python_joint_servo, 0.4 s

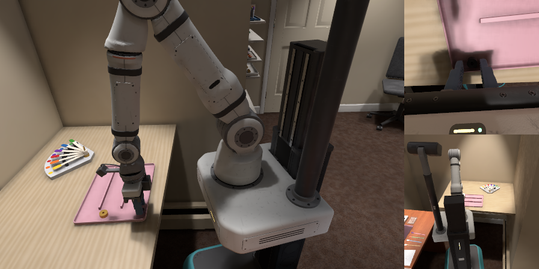R joints 3 27 144 -1 10 9, 371 -15 30, -1 0 -100, -19 -98 0, 28. Torso joints 484. Base. Camera 302 566 615, -20 -84 -51, -97 24 -2
arm.servo_j([0.045, 0.475, 2.507, -0.013, 0.169, 0.161])
arm.gripper.move(0.028)
torso.move(0.484)
base.move(0.000, 0.000, 0.000)

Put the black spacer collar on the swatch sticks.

arm.servo_j([0.045, 0.510, 2.507, -0.016, 0.133, 0.164])
